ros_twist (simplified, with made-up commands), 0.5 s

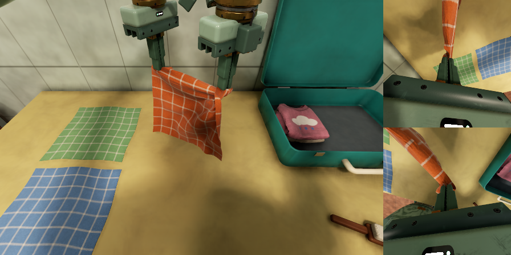R 514 -68 1065, 0 0 -100, 56 -83 0, 2. L 598 81 1065, 0 0 -100, -79 62 0, 2. Base. Head 0 46. Camera 199 0 1256, 69 0 -72, 0 -100 0

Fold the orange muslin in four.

right_twist: {linear: {x: -0.032, y: 0.017, z: 0.000}, angular: {x: 0.00, y: -0.01, z: 0.70}}
right_gripper: {position: 0.000}
left_twist: {linear: {x: 0.000, y: 0.000, z: 0.000}, angular: {x: 0.00, y: 0.01, z: -0.27}}
left_gripper: {position: 0.000}
cmd_vel: {linear: {x: 0.000, y: 0.000}, angular: {z: 0.000}}
head: {pan: 0.00, tilt: 0.00}
